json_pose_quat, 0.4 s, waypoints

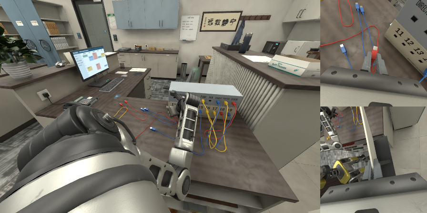R 452 -323 328, 4 58 -82, 77 -54 -35, 4. L 434 433 97, 10 60 -80, 99 -17 -1, 14. Base. Head 55 35. Camera 91 72 501, 47 67 -57, 82 -57 0
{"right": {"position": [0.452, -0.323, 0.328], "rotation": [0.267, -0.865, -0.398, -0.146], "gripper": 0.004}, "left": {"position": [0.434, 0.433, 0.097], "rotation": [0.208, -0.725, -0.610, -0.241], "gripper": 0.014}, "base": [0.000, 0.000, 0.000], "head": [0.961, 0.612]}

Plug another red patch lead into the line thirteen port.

{"right": {"position": [0.452, -0.323, 0.330], "rotation": [0.270, -0.865, -0.397, -0.145], "gripper": 0.000}, "left": {"position": [0.499, 0.409, 0.105], "rotation": [0.133, -0.858, -0.411, -0.279], "gripper": 0.000}}
